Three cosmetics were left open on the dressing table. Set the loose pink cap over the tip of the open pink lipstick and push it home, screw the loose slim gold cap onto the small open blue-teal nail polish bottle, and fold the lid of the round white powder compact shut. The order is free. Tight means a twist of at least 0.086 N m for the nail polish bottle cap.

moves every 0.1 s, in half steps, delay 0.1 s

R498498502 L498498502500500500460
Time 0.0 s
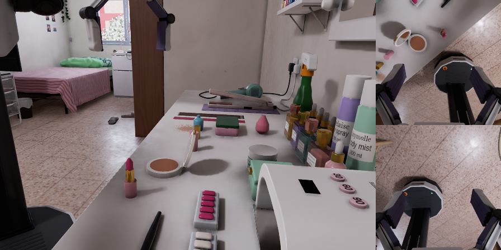C518 R381505277500600500420500439096e336418335 L479505352500600500420500439096e435418410

L509504511500506500460
L528514526498516502460
L549528542498528502460
L566538553498538502477
L571548559498544504500
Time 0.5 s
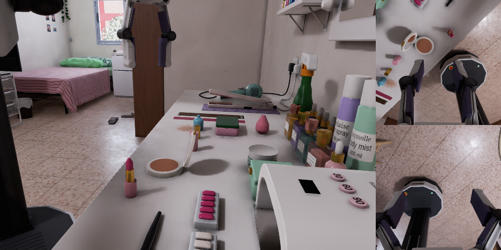C518 R381505277500600500420500439096e336418335 L488510359498600499411498454040e443421414

L568554557498546504500
L564564553498546502500
L558570548498546502500
L543568537498544502500
L524562522500536502500
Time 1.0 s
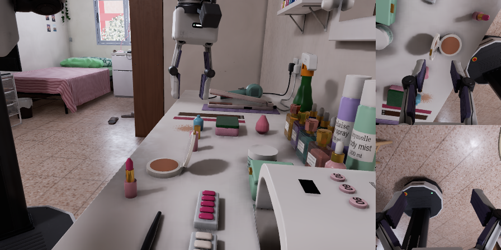C518 R381505277500600500420500439096e336418335 L503526371493600499401493491040e456433420

L509550511500524500500
L500534504500512500500
L498518502
hold
L496498500500500498500
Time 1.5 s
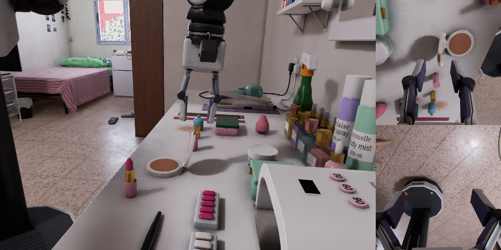C518 R381505277500600500420500439096e336418335 L505535372492600500400492502040e458440419

L496496500
hold
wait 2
L496496502
hold
hold
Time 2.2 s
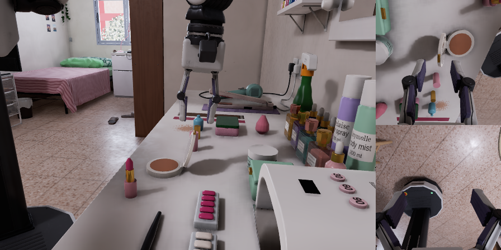C518 R381505277500600500420500439096e336418335 L505534372493600500400493502040e458439419

L496498502
hold
hold
L496516500500498500496
L494534498500498500492
L490546499
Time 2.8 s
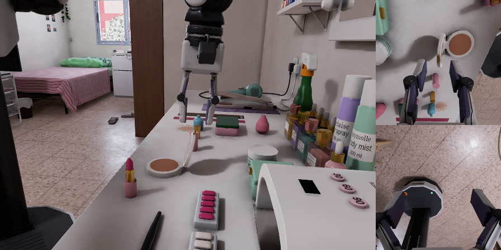C518 R381505277500600500420500439096e336418335 L504538372493600500400493502032e458441418

L490540501500500500496
L490526503
L492512503500500498472
L490502501500500494500
L486498501499500486500
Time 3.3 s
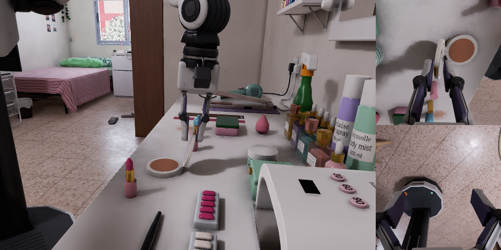C518 R381505277500600500420500439096e336418335 L502544372494600500400494502007e458444416

L480498502498500476500
L472498502500500468500
L468500502501500466500
L466500503501500464500
L466502503499500466500
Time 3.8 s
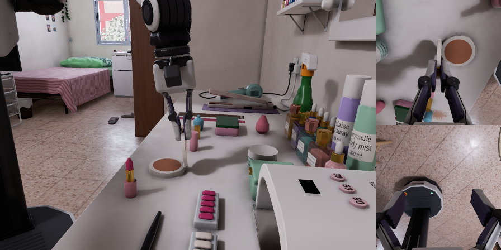C518 R381505277500600500420500439096e337418335 L497544372520598500402520502005e450432413

L468504502498500468536
L478502502498500480500
hold
hold
hold
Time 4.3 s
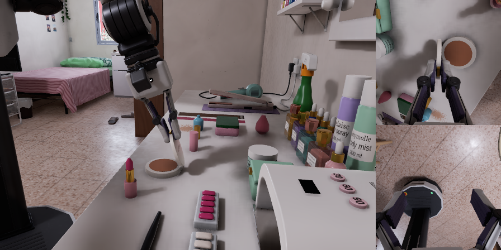C518 R381505277500600500420500439096e337418335 L492544372534594499406534502015e444429410

hold
L498496504500500502500
L504482504501498514500
L510470503500498528500
L514466501501500540500
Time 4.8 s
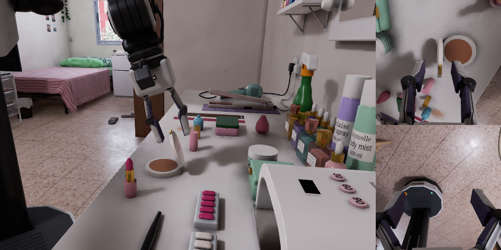C518 R381505277500600500420500439096e336418335 L494542372526597500403526501042e447429412

L512472501499502540500
L506484500498502526500
L500492500
L496498500500500502500
L496496500500500500460
